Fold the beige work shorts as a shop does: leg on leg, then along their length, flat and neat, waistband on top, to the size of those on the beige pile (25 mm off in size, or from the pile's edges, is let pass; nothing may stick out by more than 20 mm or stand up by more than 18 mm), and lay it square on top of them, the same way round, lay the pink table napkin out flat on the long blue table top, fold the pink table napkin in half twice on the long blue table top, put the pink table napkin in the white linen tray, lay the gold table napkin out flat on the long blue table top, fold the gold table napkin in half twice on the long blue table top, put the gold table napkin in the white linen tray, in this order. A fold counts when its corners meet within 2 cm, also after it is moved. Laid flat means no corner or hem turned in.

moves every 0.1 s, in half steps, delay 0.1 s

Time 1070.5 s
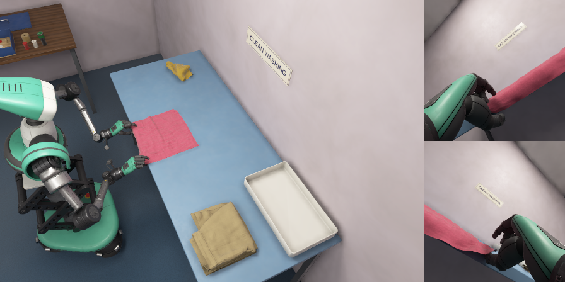C551 R412875519583542538538409517020t515523624i515572625m507544574r490540566l479539559e362844419 L383882586580547538457588481028t515483625i515423625m506456575r490460566l479461560e289836621

L509498477502500496500
L511496479502500496500e521508489
L509492481502500494500
L505484488502500496500
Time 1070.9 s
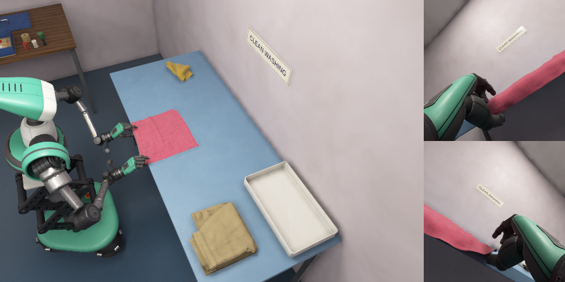C551 R412875519583542538538409517020t515523624i515572625m507544574r490540566l479539559e362844419 L385881582581544538460590482028t515483625i515423625m506456575r490460566l479461560e293839619

L502480494
L500476502
L500478504t501498499
L500484504
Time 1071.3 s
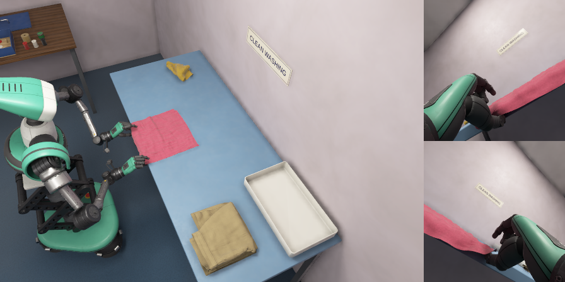C551 R412875519583542538538409517020t515523624i515572625m507544574r490540566l479539559e362844419 L385878581582543538461590482031t514486625i515423625m506456575r490460566l479461560e293838619

L500490502t501497499
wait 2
Lt501497500
hold
Lt500497500
L500496500t500496500
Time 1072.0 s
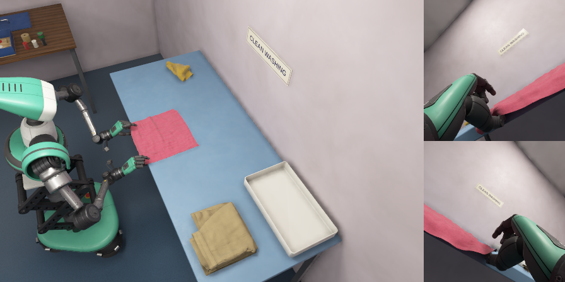C551 R412875519583542538538409517020t515523624i515572625m507544574r490540566l479539559e362844419 L385875581582543538461590482030t515485624i515423625m506456575r490460566l479461560e292837620

L498494500
L498490500
L496488500
L494490504
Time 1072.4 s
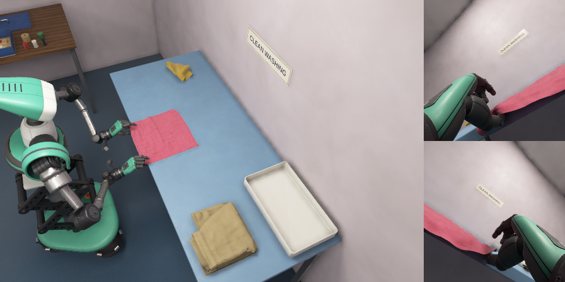C551 R412875519583542538538409517020t515523624i515572625m507544574r490540566l479539559e362844419 L385874581582543538461590482028t515482624i515423625m506456575r490460566l479461560e292837620

L493494512t500500501
L491498517t500502500
L491500517
L491500517
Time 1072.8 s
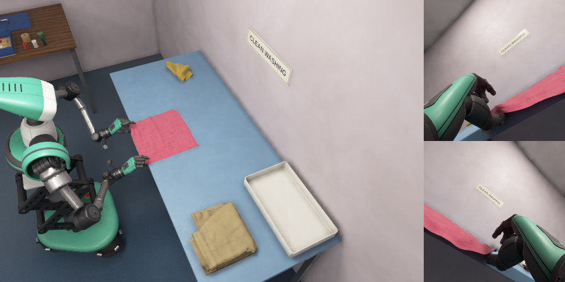C551 R412875519583542538538409517020t515523624i515572625m507544574r490540566l479539559e362844419 L383873583582543538461590482028t515482624i515423625m506456575r490460566l479461560e290835621

L491498517
L491498519e493486508
L491500519
L491500517
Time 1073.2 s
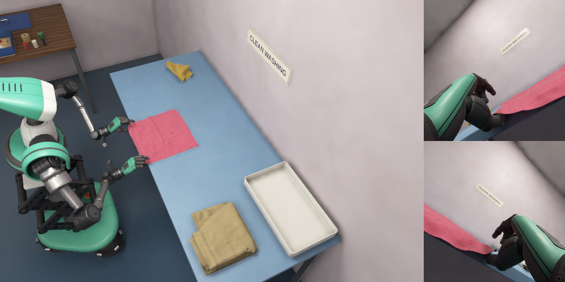C551 R412875519583542538538409517020t515523624i515572625m507544574r490540566l479539559e362844419 L381873587582543538461590482029t515483624i515423625m506456575r490460566l479461560e287833623

L491500517
L493500514
L495500514
L495500510
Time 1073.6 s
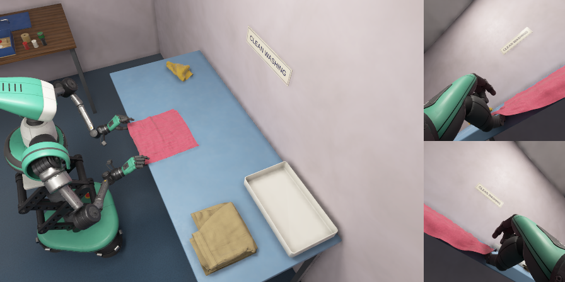C551 R412875519583542538538409517020t515523624i515572625m507544574r490540566l479539559e362844419 L380873590582543538461590482029t515483624i515423625m506456575r490460566l479461560e285832625

L497498508
hold
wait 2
R498500498 L498502498t500499500i500501500
R498502498t501506499i501494499m500500499r500500499l500500499 L496504498t500493499i500507499m500500499r500500499l500500499
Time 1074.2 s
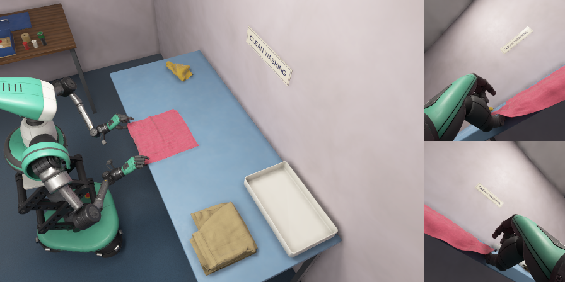C551 R412875519583542538538409517020t515523624i515572625m507544574r490540566l479539559e362844419 L379873592582543538461590482029t515483624i515423625m506456575r490460566l479461560e284831625

R498504498t500501500i500499500m500500501r499500500l500501500 L494506498t500498500i500501500l500499500
R498504498t500503500i500497500 L496506498t500496500i500504500l500499500
R496504498t499502501i499498501r500500501l500500501 L496506498t500498501i500503501l500500501
L496506498m500500501r500500501
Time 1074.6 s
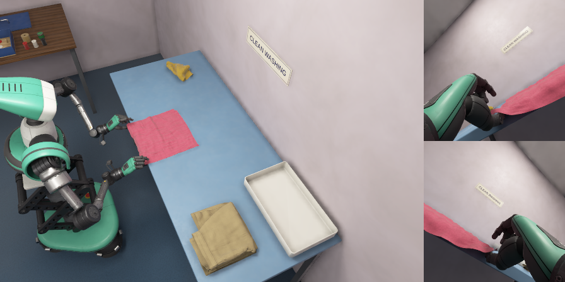C551 R412876519583542538538409517016t515525624i515569625m507543574r490540566l478539559e361844418 L378874591582543538461590482024t515480624i515426625m506456574r490460566l479460559e284831625

R496502500t500503500i500496500 L496506498t500497500i500504500
R496504498t500505500i500494500 L496504498t500495500i500506500
Ri500494500 L496504498
R498504498t500504500i500494500 L496506498t500494500i500505500
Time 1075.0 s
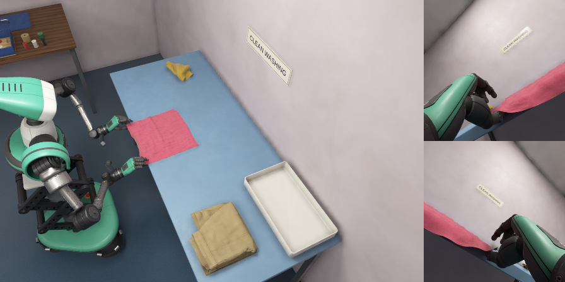C551 R411877519583542538538409517010t515529624i515565626m507543575r490540566l478539560e361845419 L378875591582543538461590482017t515476624i515431625m506457574r490460566l479461560e283832625

R498504498t500504500 L496506498i500506500
R496504498t500507498i501492498m500500499r500500499l501500499 L496506498t499494500i500506500
Rt500501500i500497500l501500500 L496506498i500506500
R498502498t500501499i500497499 L496506498t499496500i500504500
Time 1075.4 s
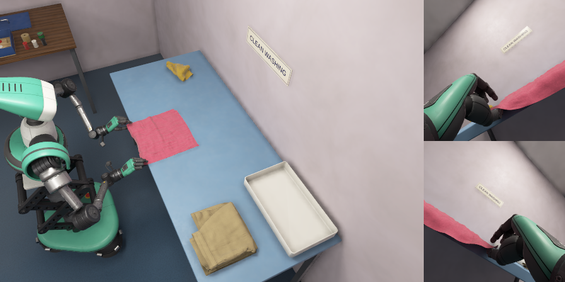C551 R410878518583542538538409517001t515535624i516558625m507544575r490540566l478539560e361845418 L377877591582543538461590482007t515470624i516438626m506457575r490460566l479461560e283833624

Rt501510497i502490496m500500498r500500498l500500499 Lt500496500
Rt500500501i500501500m499500501r500500501l500501500 Lt501495499i501506498m500500499r500500499l500500499
Rt500500501i500500501m499500501r500500501l500501500 Lt500498500i500503500
Rt501511496i502488495m500500499r500500499l500500499 Lt500496500i500505500
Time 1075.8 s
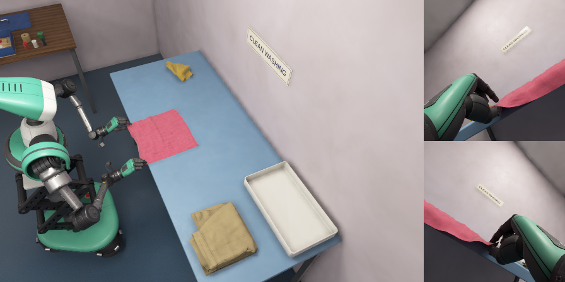C551 R410878518583542538538409517000t515539623i517553624m506543573r490540565l479539559e360845418 L376877591582543538461590482000t515465624i516443625m506456574r490460566l478461560e283833624

Rt503526488i505473487m500500497r500500497l500500497 Li500503501
Rt504530484i506470482 Lt500496500i501505499m500500501r500500501
Ri506472484m500500497r500500497l501501497 Lt500495500i501506499
Rt505527486m500500497r500500497 Li501506498
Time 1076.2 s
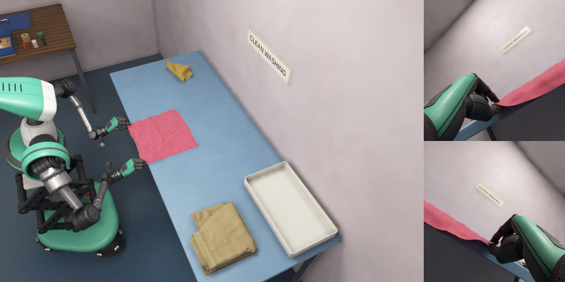C551 R410878518583542538538409517000t514541622i517550624m506543571r490540563l479540557e361845418 L376877591582543538461590482000t515462625i516447626m506457574r491460566l478461559e283833624

R498500500t505527486m500500497l501501498 Lt500493500
Rt506528486i506472483m500500497r500500497l500500498 Lt501491497i501508497m500500499r500500499
Ri506471483m500500497l500500498 Lt503478491i504521491m500500497r500500497l501500498
Rm500500497r500501497l500500498 Lt505466482i507533482
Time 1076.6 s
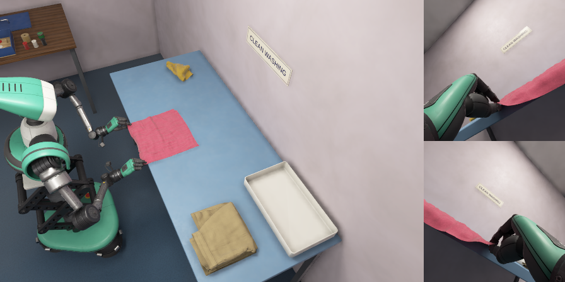C551 R410878518583542538538409517000t513542622i517550624m506544568r490540560l479541554e360845418 L376877591582543538461590482000t514460626i516447626m506457574r491460566l478461559e283833624

Rm500500497l500501498 Lt505462480i507536480m500500497r500500497l501499497
Rt506529485i506471482 Lm500500497r500500497
Rm500501498r499501499l500501499 Lm500500497l500500498
Lt505460479i507535479m500500497r499500497l500500498
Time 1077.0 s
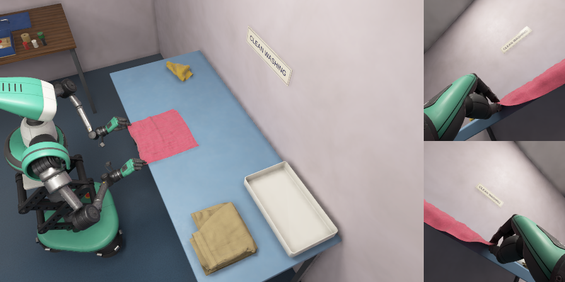C551 R410878518583542538538409517000t513541623i517549624m506544565r491541558l479541552e360845418 L376877591582543538461590482000t515462626i517449626m506456571r491460563l479460556e283833624

Lm500500497l500500498
R500498500r500501499l500500499 Lm500500497r500500497l500499498
R502492500498500504500 L500494500500500504500m500500497r500499497l500499498
R502484502497498508500r500501499 L502486500498500506500m500500497l500499498
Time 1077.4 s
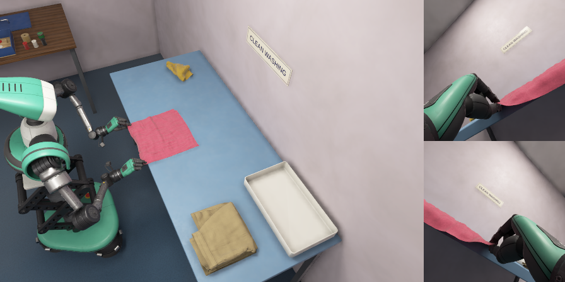C551 R410878518583542538538409517000t513541623i517549624m506545563r490542557l478542551e360845418 L376877591582543538461590482000t515462626i517449625m506456567r490460559l479460554e283833624

R504470502495498508500r500501499 L504474500497500508500l500499498
R504460502495498510500 L504464502495500508500m500499498r500499499
R506454502495500514500 L506456504493500512500e487466517
R508452505493500518500 L508454505491500517500m500499499r500499499e487460517
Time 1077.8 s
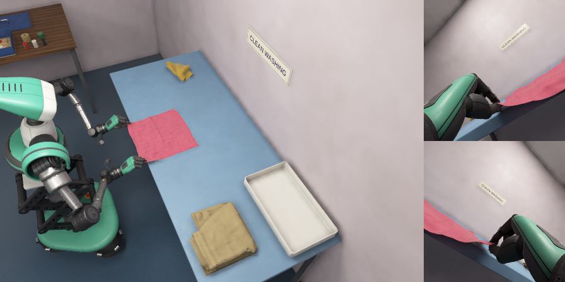C551 R411873518580548537543412521000t513541622i517549624m506545563r490543556l478542551e361841416 L377873591579548537456588480000t515462626i517449625m506456564r490459557l478459551e281830626

R512450507489500521500 L512450507489500521500r500499499e485458517
R516446507487500523500 L517448509490500525500
R519444509488500525500 L519446509490500525500r499499499
R521442509490500525500 L521442509489500523500
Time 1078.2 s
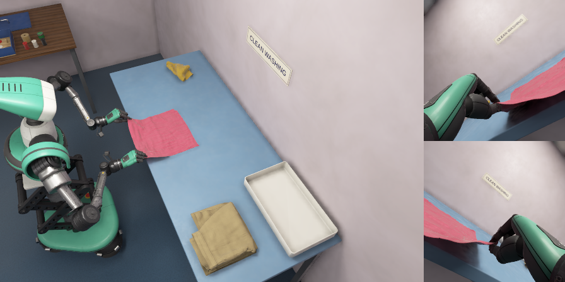C551 R413864519573560534554420525000t513541622i517549624m506545563r490543556l478542551e364835413 L379865592573560534446580475000t515462626i517449625m506455563r490458556l478458551e278821629

R521444511489500523500 L523442511489500523500
R523444511489500521500t506529485e531468510 L523442511489500521500r500499500
R523444511489500521500 L523442511489500521500
R523444511489500521500 L523442511489500521500
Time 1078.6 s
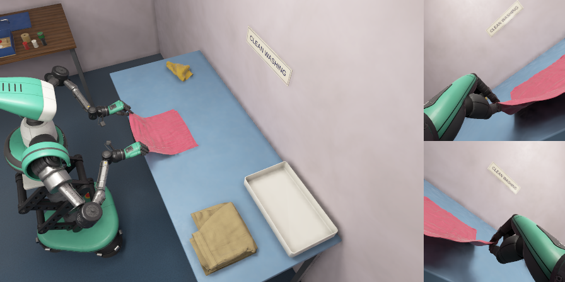C551 R416853521562574528566432531000t513541622i517549624m506545563r490543556l478542551e370829414 L383853594561573529433568470000t515462626i517449625m506455563r490457556l478458551e277814631

R521444511491500521500 L523442511489500521500e512462505
R523444511491500521500 L521444511491500521500e518462503
R523444511491500519500 L523444511491500519500
R523444511491500519500 L523446511491500517500
